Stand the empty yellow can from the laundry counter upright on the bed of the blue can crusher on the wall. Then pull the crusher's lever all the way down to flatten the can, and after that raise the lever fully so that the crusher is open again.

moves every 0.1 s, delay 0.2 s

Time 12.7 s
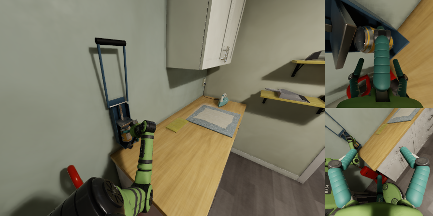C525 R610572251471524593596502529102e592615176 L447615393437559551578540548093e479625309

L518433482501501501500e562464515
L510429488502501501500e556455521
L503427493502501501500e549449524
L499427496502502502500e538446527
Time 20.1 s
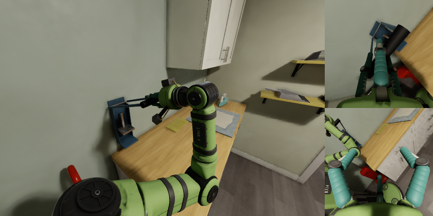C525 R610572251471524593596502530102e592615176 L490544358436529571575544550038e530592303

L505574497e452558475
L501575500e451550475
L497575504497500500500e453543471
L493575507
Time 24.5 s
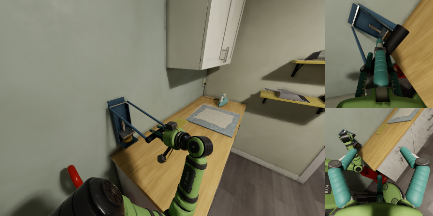C525 R610572251471524593596502529102e592615177 L492583356434528570573545551038e507625286

hold
hold
hold
L499500500500500500500
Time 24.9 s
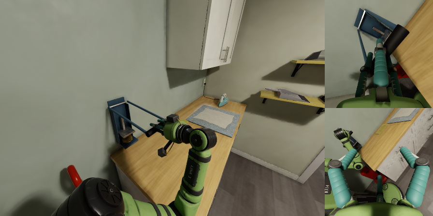C525 R610572251471524593596502529102e592615176 L493574356434527570573546551038e513620289

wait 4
L499487501
L498473502500501501500
L498459503500501502500
L497452504
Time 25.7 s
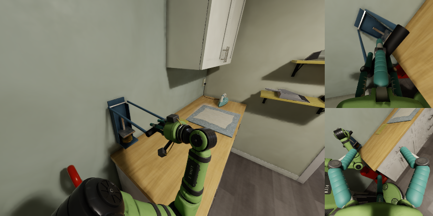C525 R610572251471524593596502529102e592615176 L493573355434528570573546551038e513620289

L494445506500502502500
L492438509498502501500e527448534
L488433512496502498500e527435539
L485432515495502496500
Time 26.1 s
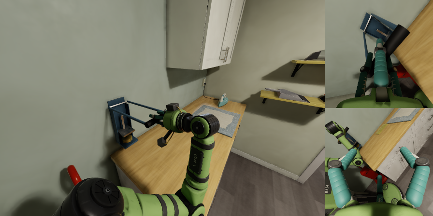C525 R610572251471524593596502529102e592615177 L492562356434528570573545551038e520610296

L481432518493502494500
L478434521492502493500
L475436524492502492500e509408521
L472439526492503492500
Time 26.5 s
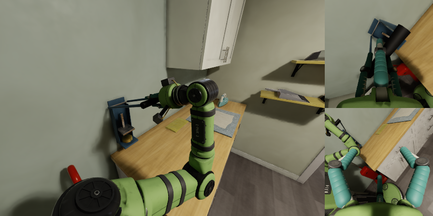C525 R610572251471524593596502529102e592615177 L488540359436536568576543549038e529588309

L474449525494503494500
L482467518
hold
hold
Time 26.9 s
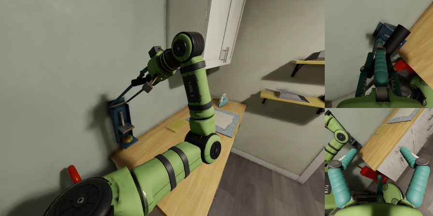C525 R610573251471524593596502529102e592615177 L480521366441549564580539545038e530560316

hold
hold
L500501501500500500500
hold
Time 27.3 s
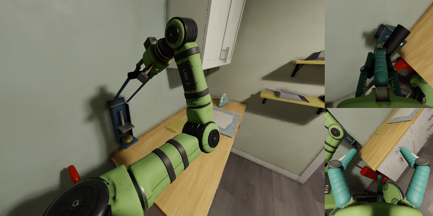C525 R610573251471524593596502529102e592615177 L478518368442551564581538544037e528555317

L500501501
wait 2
L498497503499501500500
L495492506499502500500e501486496
L488482512498502499500e497470497
L480473518498502499500
L472464526
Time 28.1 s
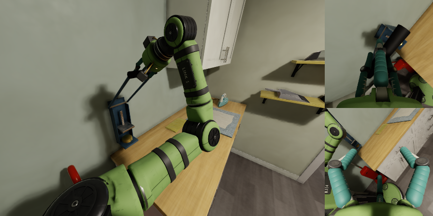C525 R610573251471524593596502529102e591615177 L477517368442552563582537544037e528554317

L465459531
L460459535
L469471528501503503500
L481483518
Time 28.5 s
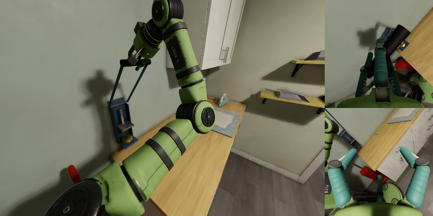C525 R610572251471524593596502530102e592615177 L469506375443554562582536544038e523540319

L492493509
hold
hold
hold
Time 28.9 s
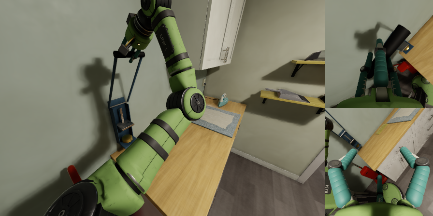C525 R610572251471524593596502529102e592615177 L462500380443553563582537543037e516533322

L499501501500500500500
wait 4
L489493510500501501500
L478486519501501502500
L468479528502502504500
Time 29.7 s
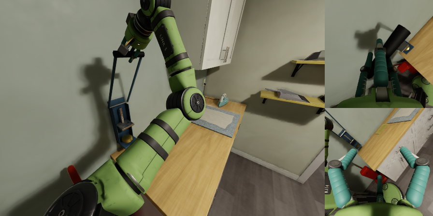C525 R610572251471524593596502529102e592615176 L462500380443553563582537543037e516533322

L463476533503502505500
L458476537503502506500
L456478539503502506500
L458482537503503505500
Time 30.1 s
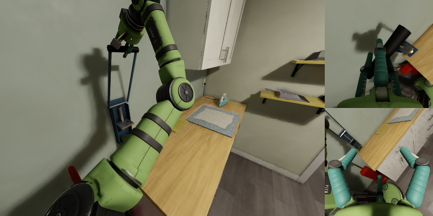C525 R610572251471524593596502530102e592615177 L453494388442551563582537544038e508527325

L464486532502503505500
L474491524502503504500
hold
hold
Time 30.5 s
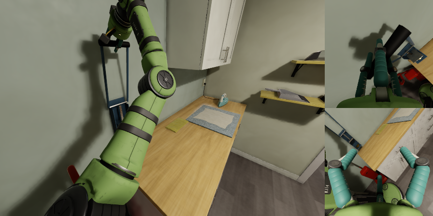C525 R610572251471524593596502530102e592615176 L441489398441548565580539545038e495520328

hold
hold
L500500501500500500500
hold
hold
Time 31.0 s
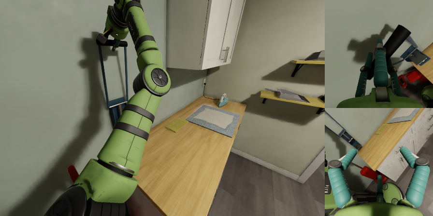C525 R610572251471524593596502530102e592615177 L438488400440547565580540545037e492519329

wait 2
L499500502
L498499503500501501500
L497498504
L496497505500502502500
L494497507
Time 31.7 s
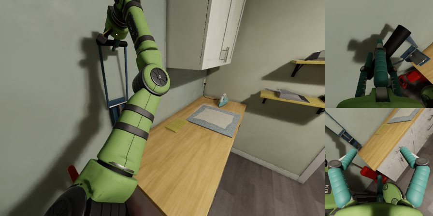C525 R610572251471524593596502529102e592615177 L438488401440547565580539545037e491519329

L493497507
L495497506
L497498504
hold
